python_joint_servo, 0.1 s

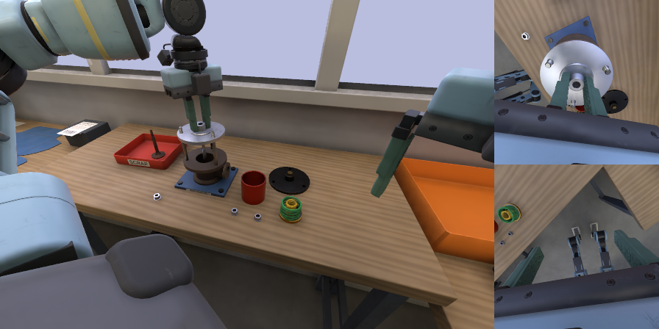R joints 153 9 -84 87 120 -101 82, 432 17 207, 0 0 -100, 0 -100 0, 110. L joints 21 116 27 103 119 -97 108, 426 447 165, 0 -1 -100, 99 -10 0, 22. Torso joints 321. Camera 203 63 358, 57 58 -58, 71 -70 0
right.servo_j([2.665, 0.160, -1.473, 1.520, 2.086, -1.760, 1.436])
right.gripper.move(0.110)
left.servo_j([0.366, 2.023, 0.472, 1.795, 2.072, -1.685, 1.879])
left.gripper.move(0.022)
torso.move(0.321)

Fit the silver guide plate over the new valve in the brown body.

left.servo_j([0.361, 2.000, 0.455, 1.827, 2.047, -1.659, 1.893])
left.gripper.move(0.000)
